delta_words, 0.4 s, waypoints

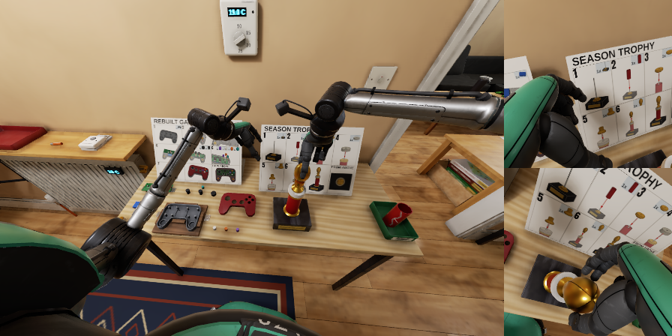R 152 360 361, -12 93 -35, 28 37 88, 54, tips 15 12 125, 24 81 125, 6 81 125, -10 41 64, -22 40 56. L 19 349 458, 59 81 -6, -10 0 -99, 59, tips 15 4 124, 15 -96 125, 6 -44 74, -10 -40 66, -21 -39 59. Base. Camera 630, -1 70 72, 100 1 0

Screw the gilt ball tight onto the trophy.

R left 4 away 1 tipaway 1 ccw 57 tipleft 1 open 1t500500500i500500500m500500500r500500502l500500503 L left 1 down 1 tipaway 0 close 1t500500500i500500500m500500498r500500499l500500499 B500500500
